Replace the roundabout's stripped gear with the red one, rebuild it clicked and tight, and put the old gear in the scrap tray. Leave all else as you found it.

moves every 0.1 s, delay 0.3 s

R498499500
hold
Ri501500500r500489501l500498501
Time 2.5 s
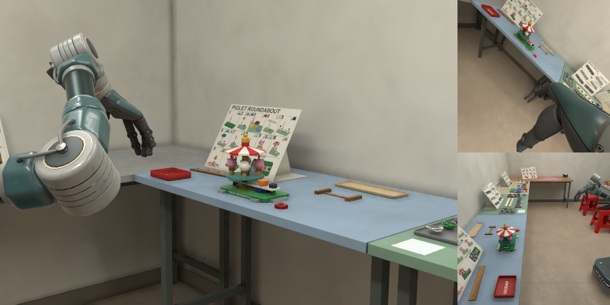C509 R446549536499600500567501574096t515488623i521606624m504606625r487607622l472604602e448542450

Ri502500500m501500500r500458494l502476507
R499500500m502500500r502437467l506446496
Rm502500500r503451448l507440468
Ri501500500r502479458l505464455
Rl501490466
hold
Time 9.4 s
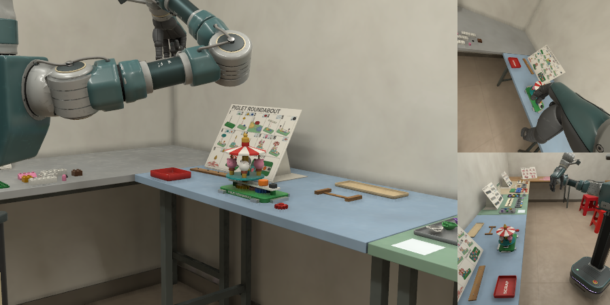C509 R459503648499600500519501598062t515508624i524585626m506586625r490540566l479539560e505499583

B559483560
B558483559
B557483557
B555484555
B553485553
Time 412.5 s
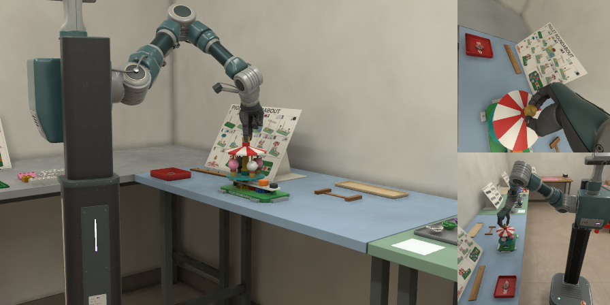C509 R518563718500600500534500594018t516532623i523567625m506564624r490543556l478542551e455466727

R498502502500554500500e462491497
R499501502500537499500
R500501502501516499500
hold
hold
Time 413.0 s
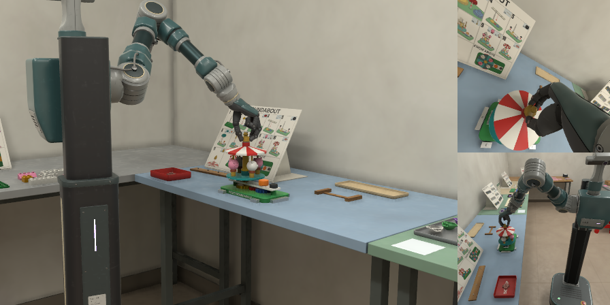C509 R517563718500600500598500521018t515532623i523567625m506564625r490543556l478542551e434462729

R501500503500499500500t503510497i500496499m500497499
R501499504500497500500t501502500i500499500m500499500
R501499503500493500500t500499500i500501500m500501500
R500499502500487500500t501500500i500502500m500502500
R500500501500470500500t502500499i500503500m500503500e517512509
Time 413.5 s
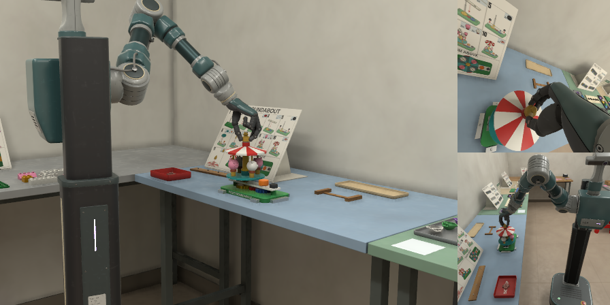C509 R518563718500600500599500515019t515531624i523566625m506564625r490543556l478542551e434461728

R500500499500452500500t502500499i500504500m500503500
R501500498501443499500t501499499m500503500e550506496
R500499497501442499500i500501500
R500499497501442500500i500499500
R500499498500441500500
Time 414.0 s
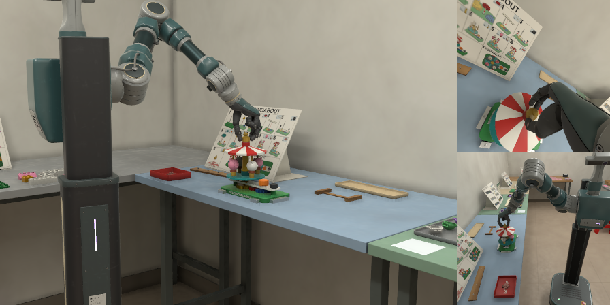C509 R518563719500600499577501563028t516526624i523570625m506567625r490543556l478542551e446465730

R500500498500441500500t499502500
R499500499500442500500
R499500499500442500500t500499500m500501500r500500501l500500501
R499499499500441500500
R499499499500442500500r500499502l500499502
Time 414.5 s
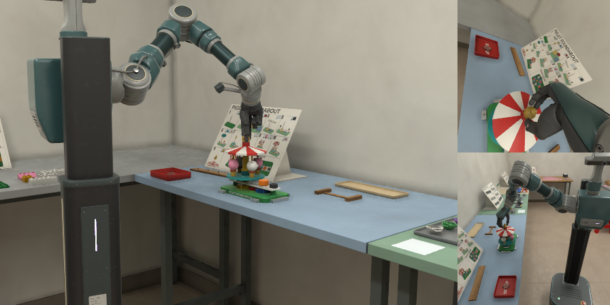C509 R518563719501600500482501598028t515526623i523570625m506569625r490543556l478542551e467469724

R499500499499442500500t500498501i500501500r500500503l501498503
R500500499499442500500t500498501m500501500r500498506l501497504e506509503
R500500500499443500500r500499504
R499499500500443500500r500501503l501499503
R499499499500442500500r500500502
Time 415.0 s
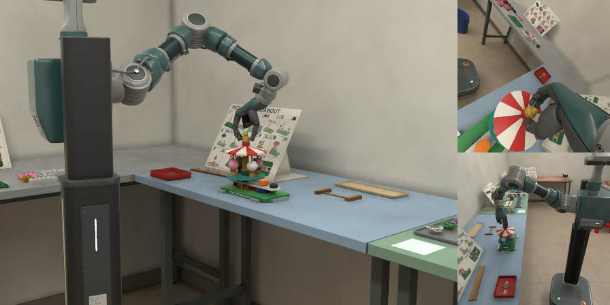C509 R518563719501600500405501532031t515524624i523570625m506570625r490542559l478540554e473475725

R499499499499442499500r500500502e479497510
R499500500499443499500l500500501
R498499500500443499500r500500502l500500501
R498499499500442499500
R498499498499442499500r500499501l500501501e464483501
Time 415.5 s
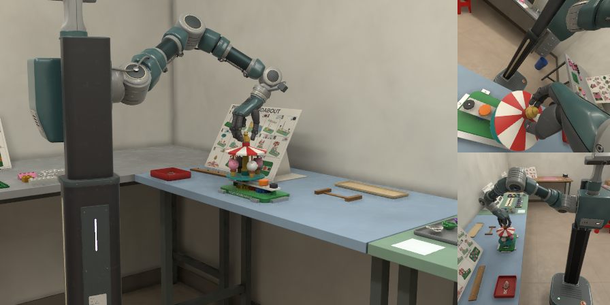C509 R518563719500600500426500433032t515523624i523571625m506571625r490541564l479538558e463473729

R499500498499442499500r500499501
R499500498500442499500
R499499498500442499500
R498499498500443499500
R498499498500445499500
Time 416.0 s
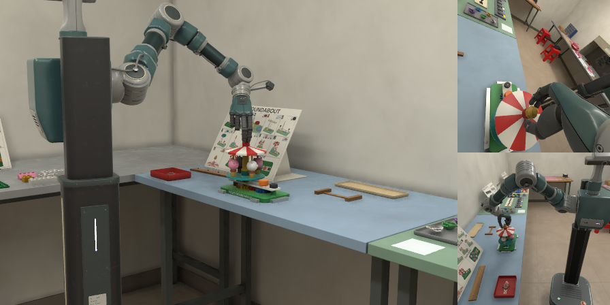C509 R518563719499600500522500403032t515523624i523571625m506571625r490540566l478539559e444463729

R498499498501453499500
R499499498501465499500
R499500498501481499500
hold
R499499499
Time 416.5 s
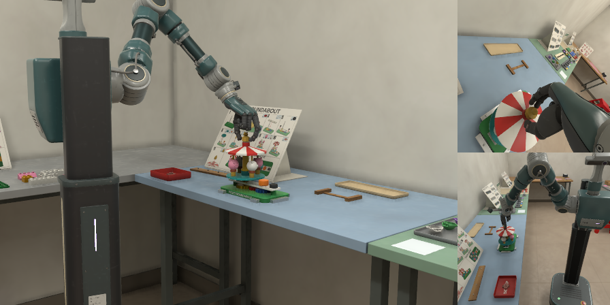C509 R518563719499600499593500462032t515523624i523571625m506571625r490540566l478539559e438454720

hold
hold
hold
Rt500505500i500496500m500496500
hold
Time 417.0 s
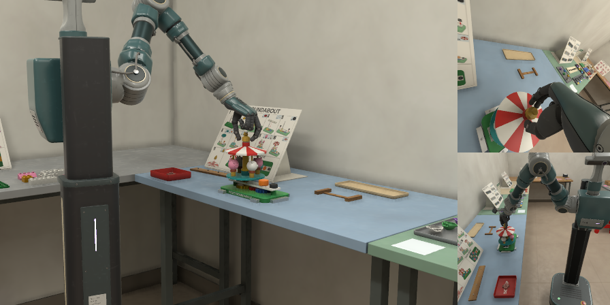C509 R518563719500600500596500472032t515523624i523571625m506571625r490540566l478539559e438453720

Ri500496500m500496500
Rt500504500i500496500m500496500
Rt500504500i500496500m500496500
Rt500499500i500496500m500501500
Rt500503499i500499500m500499500
Rt501510497i500497499m500496498r500500498l501500499
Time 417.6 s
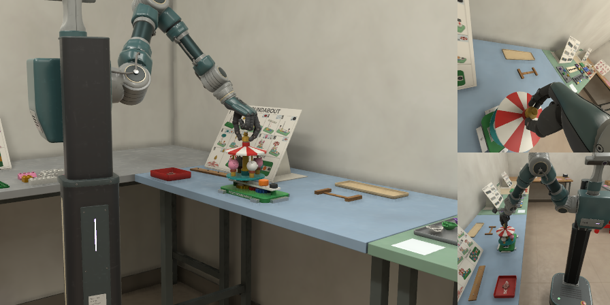C509 R518563719500600500596500472022t515528624i523565625m506566625r490540566l478539559e438453720

Rt501514496i499496498m500494498r500500497l501500497
Rt501510498m500495499r500500497
R500499498500512500500t501511497m500495498r500500497l501500497
R500499498500533500500i500495499r500500497
R500500499500549500500r500500497l500500498
R500500499501555501500t501513496m499495498r500500497l500500498
R500500499501557501500t502515496i499494498m499493498l500500498
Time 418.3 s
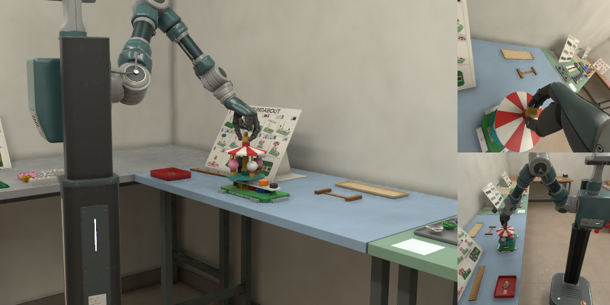C509 R518563719500600500592500460020t515529624i523564625m507564625r490540562l479539556e437455722

R500500498500557501500t502516495i498493498r500501497l500501498
R500500499500557501500l500501498
R500500499501557501500e540522505
R500500498501557501500r500501499l500501499
R500500498501557501500
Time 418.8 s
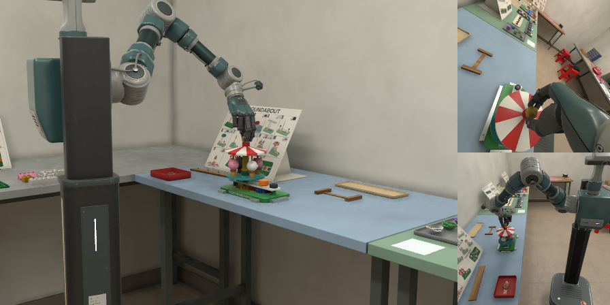C509 R518563719501600500515500401019t515531624i524564625m506565625r490540558l479540553e447467731

R500500499501557501500
R500500499501557501500t502515496m500492497r499501499e536511489
R500500499501556500500
R499500499501556500500
R499500499501556500500
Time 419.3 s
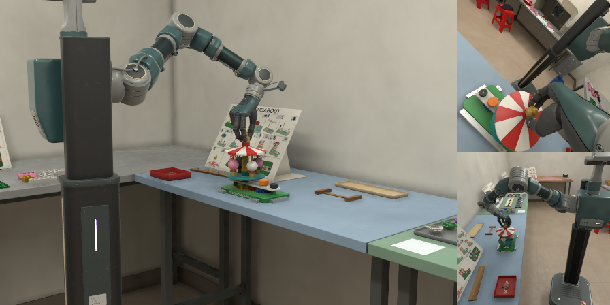C509 R518563719500600499416500445019t515531624i523564625m506565625r490542557l478541551e466475729

R500499499502556500500
R500500499502557500500
R499500499501557500500
R499499500501556500500e495490496
R499500500501556500500
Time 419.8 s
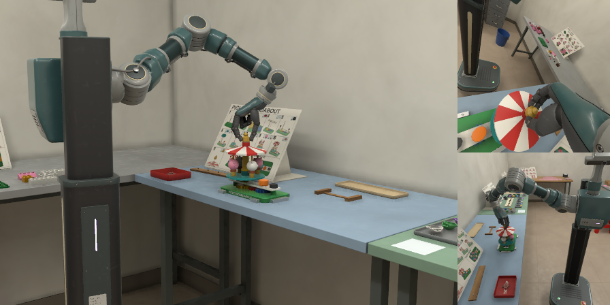C509 R518563719500600500406500534018t516531624i523564625m506565625r490542556l478541551e473475725

R499499500501556500500
R500499501500556500500
R500500501500556500500
R500500501500556500500
R500500501500556500500
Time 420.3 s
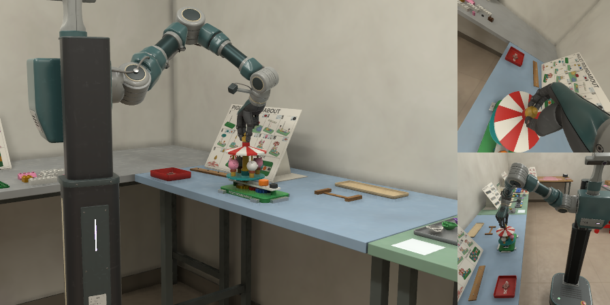C509 R518563718500600500482500598019t516531624i523564625m506564625r490542556l478541551e465469725

R500499501500556499500t499516495m500495498r500501499l500501500e452496512
R499499500500544499500
R499500500500522499500
R501500500
hold
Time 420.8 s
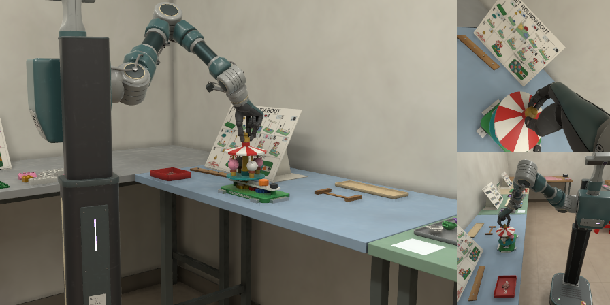C509 R518563719500600500574500567019t515530624i523563625m506564625r490543556l478542551e444466731

hold
R501499499500498500500t501508498i500497499m500497499
R501499499500496500500t499500500i500500501m500500501
R501500499500493500500t500499500i500501500m500501500
R500500499500486500500t499499500i500502500m500502500
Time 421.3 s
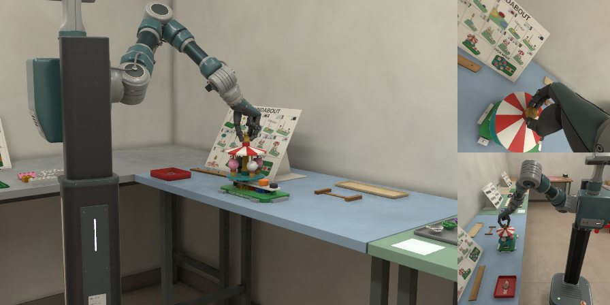C509 R518564719500600500581500558019t514530624i523563625m506564625r490543556l478542551e442466731

R500500499500469499500t499499499i500503499m500503499
R500500498500452499500t499498500i500503500m500503500
R501500498500444500500t500496500i500504500m500504500r500499504l501498502
R500500498500442500500t501496500i500504500l500499502
R499499499500441500500t501498500i500503500r500498507l500499504
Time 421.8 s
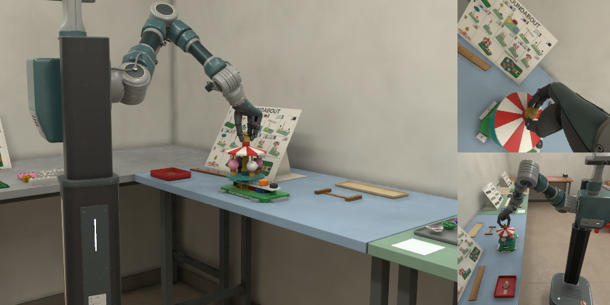C509 R518563719501600500558500581025t514526624i524566625m506567625r490543556l478542551e453467729

R498499499500441500500m500501500l500499503
R499499498500442500500t501500500r500500503l501498504
R499500498500442500500r500500502l501499504e521511494
R499500499500442500500r500500502l501499503
R499500500499442500500r500500502
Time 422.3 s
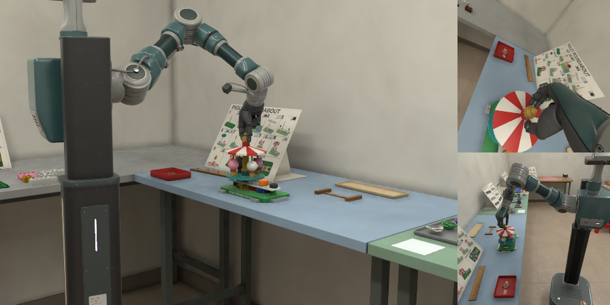C509 R518563719501600500459500591033t514523624i524570625m506570625r490540563l478540555e470472725

R499499500499443500500l500500501
R499499500500444500500r500500501
R499499499500444500500
R499500499499443499500
R499500500499443499500e478496510
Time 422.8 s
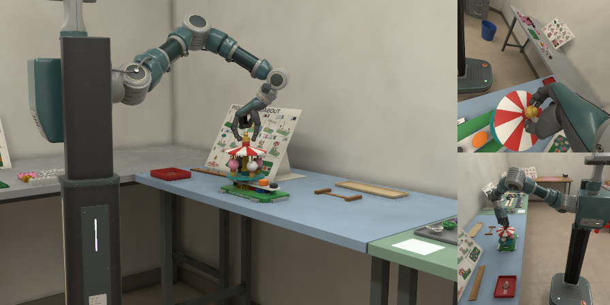C509 R518563719500600500400500499033t515523624i524570625m506571625r490541566l478539559e472476726

R499499500499443499500
R499499499500443500500
R498499498500443500500
R498500498500443499500
R498500499499443498500e465481496
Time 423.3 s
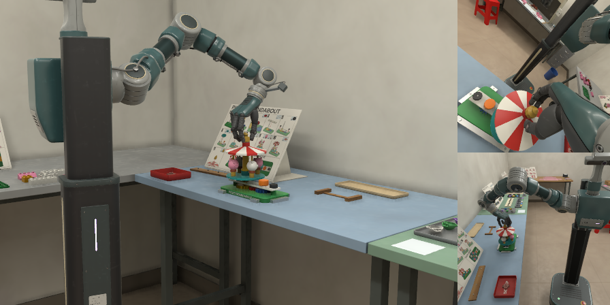C509 R518564719500600500442500418033t515523624i524570625m506571625r490541566l478539560e458472731

R498499498499444499500
R499499498500444499500
R499499498500443499500
R498499498500445499500
R498499498501454499500
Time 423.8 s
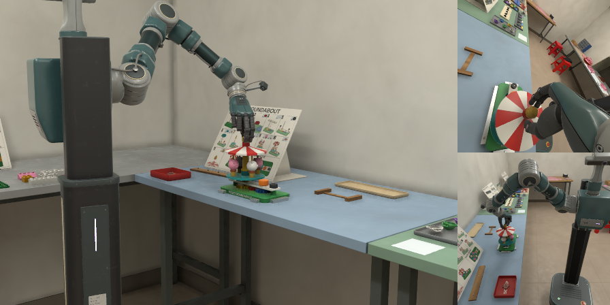C509 R518564719499600500542500409033t515523624i524570625m506571625r490541566l478539560e441461728

R499499498501466499500
R499500498501481499500
hold
hold
hold
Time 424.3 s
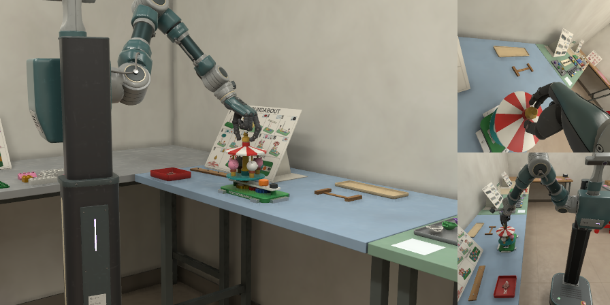C509 R518564719500600499595500469033t515523624i524570625m506571625r490541566l478539560e438454721

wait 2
R499499498
R499499498
R500499498
R500499498
hold
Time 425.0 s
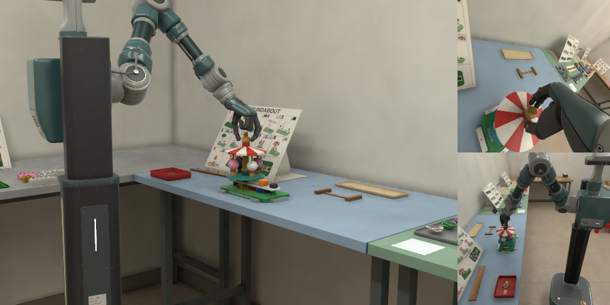C509 R517564719500600500596500470033t515523624i524570625m506571625r490541566l478539560e437454721

hold
Rt500505500i500496500m500496500
hold
Rt500505500i500496500m500496500
Rt500504500i500496500m500496500
Rt500499500i500496500m500496500
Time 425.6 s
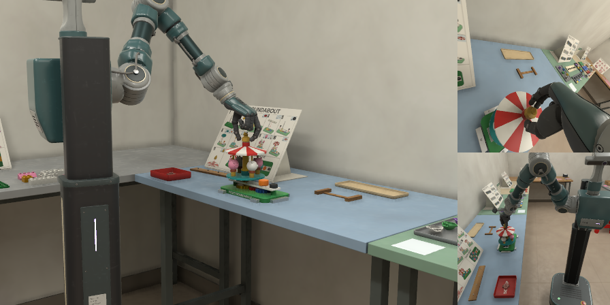C509 R518563719500600500595500470026t515526624i524567625m506568625r490541566l478539560e438454720

Rt500499500i500496500m500496500
Rt500505499i500499500m500499500
Rt501513497i499497499m500497498r500500498l501500498
Rt502519495i499495498m500495497r500500497
Ri499493498m500493497r500500497l501501497
R500500499500512500500i499492497m500492497r500500497
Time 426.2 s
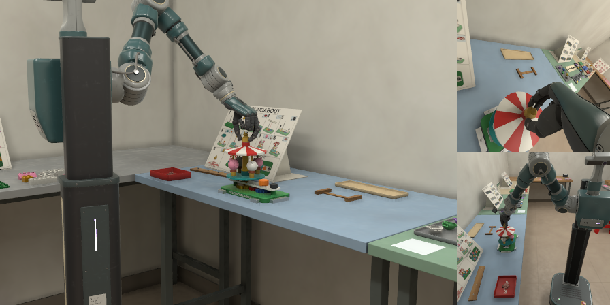C509 R518563718500600500595500470022t515527624i524564625m506564625r490541566l478539560e438453720

R501500499500533500500r500500497l501500498
R501500499500549501500t502517495i499492498r500500497l500500498
R500500499501556501500r500500497l500500498
R500500499501557501500
R500500499500557501500r500501497l500501498
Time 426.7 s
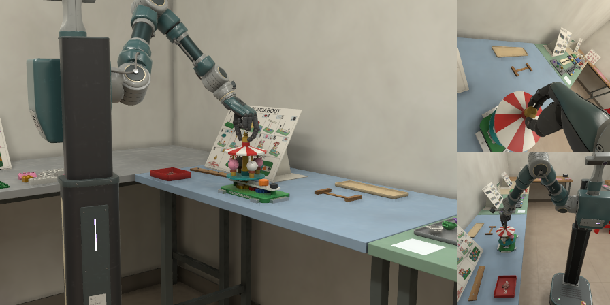C509 R518564719500600500576500435019t514529624i524563625m506564625r490541561l479540555e438458725

R500500499500557501500
R500500499501557501500
R501500498501557501500t504517495r500501498l500501498
R501500498501557501500
R501500498501557501500e541515492
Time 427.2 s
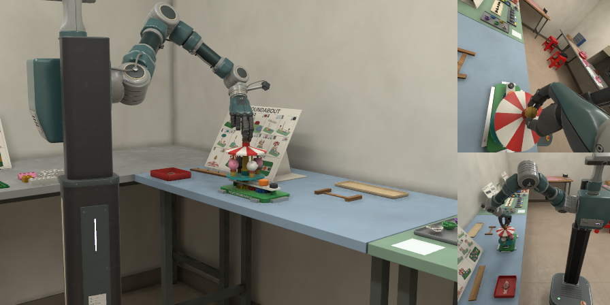C509 R518563719500600500493500400019t514530624i524563625m506564625r490541557l478541552e451470732

R500500498501557500500
R500500498501557500500
R500500498501557501500
R500500498501557501500t505517495r499501500
R500500498501557500500e514497489
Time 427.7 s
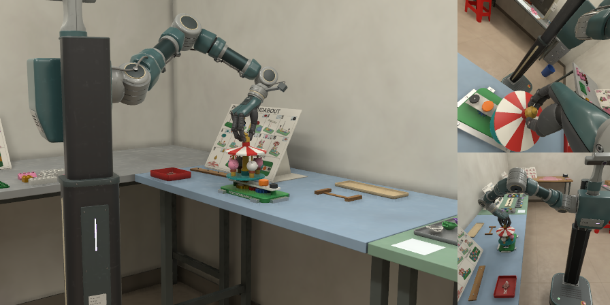C509 R518563719501600500411501455019t514530624i524563625m506564625r490542556l478542551e468476729

R500500498501558500500
R500500497501558500500
R500499498501557500500
R500500498501557500500
R499500498501557500500
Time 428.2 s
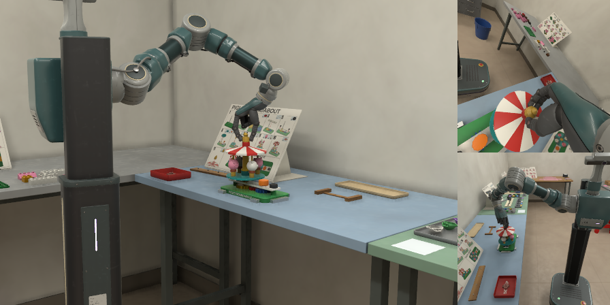C509 R518564719500600500416500554019t515530624i524564625m506564625r489543556l478542551e473474725

R499499499500556500500
R499499499500556500500
R499500499500556500500
R499500500500556500500
R499499500500556500500
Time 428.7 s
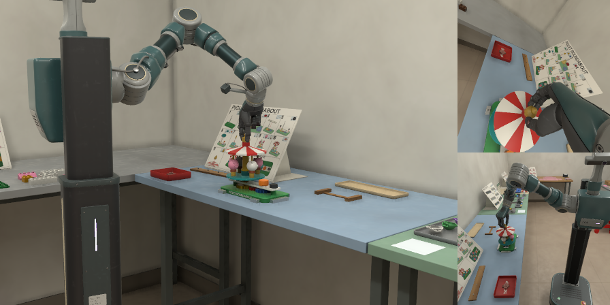C509 R518564718500600500503500600019t516530624i525564625m506564625r489543556l478542551e461469727

R499499500501544500500e461499508
R499500500501522499500
hold
hold
R500499500499498500500t503512496i498494498m500495498
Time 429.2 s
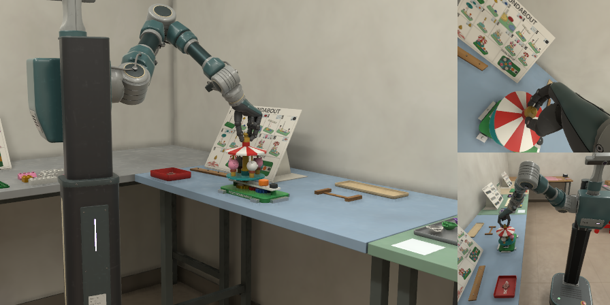C509 R518564718500600501581500559019t515530624i524564625m506564625r489543556l478542551e442467732

R500499500499497500500t501504499i499498499m500498499
R500500500500494500500t500499500i500501500m500501500
R500500499501487500500i501502500m500502500
R500500499500470500500t500499500i501502500m500502500
R500500499500453500500t500499500i500503500m500502500
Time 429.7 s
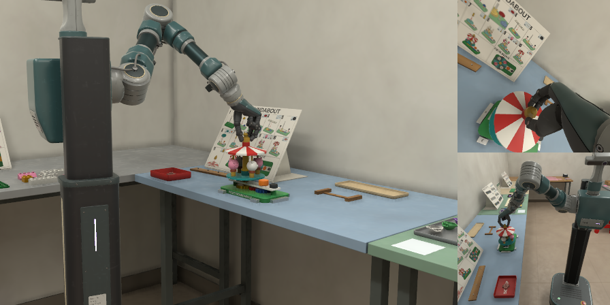C509 R518564719500600500580500560021t515528624i524564625m506564625r489543556l478542551e442467732

R501500498500445500500t500496500i500505500m500505500r500499501l500499501e550504486
R501500497500443500500t500496499i499504500r500499502
R499499498500442500500r500498506l500499504
R499499498500442500500t500499500r500499504l501499503
R499499498500443500500r501498504l501499506
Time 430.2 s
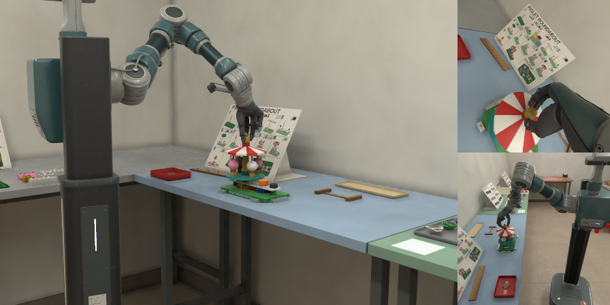C509 R518564719500600500522500598029t515524625i525569625m506569625r490542557l478541551e462469727

R499500498500443500500r501498503
R499500499500443500500r500499503l501500504
R499500500500443500500
R500499500499443500500r500501501l500500501
R499499499499444500500r500501501
